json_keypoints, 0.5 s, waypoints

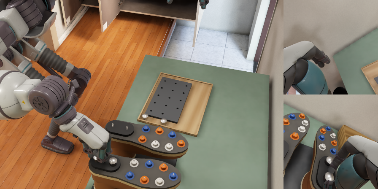R 626 -759 197, 1 1 -100, 97 -26 0, 8, tips 21 36 153, 25 75 155, 9 56 79. L 760 -24 346, 0 0 -100, -100 0 0, 119, tips 22 14 152, 30 -130 154, 6 -130 154. Base. Camera 922 -1331 1052, -19 70 -69, 97 26 0
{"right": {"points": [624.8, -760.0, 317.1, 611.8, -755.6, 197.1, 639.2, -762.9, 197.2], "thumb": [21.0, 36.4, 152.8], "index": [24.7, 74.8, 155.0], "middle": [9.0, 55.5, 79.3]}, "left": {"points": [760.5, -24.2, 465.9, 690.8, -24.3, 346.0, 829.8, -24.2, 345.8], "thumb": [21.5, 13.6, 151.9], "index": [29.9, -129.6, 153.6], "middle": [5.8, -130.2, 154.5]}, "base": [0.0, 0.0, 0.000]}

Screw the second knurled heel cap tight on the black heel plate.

{"right": {"points": [622.4, -759.8, 317.3, 619.8, -750.4, 197.2, 627.3, -768.9, 197.3], "thumb": [23.3, 51.8, 148.8], "index": [26.8, 58.9, 149.7], "middle": [9.1, 55.6, 79.2]}, "left": {"points": [760.3, -24.3, 466.0, 690.6, -24.2, 346.1, 829.6, -24.2, 345.8]}, "base": [0.1, -0.1, 0.000]}
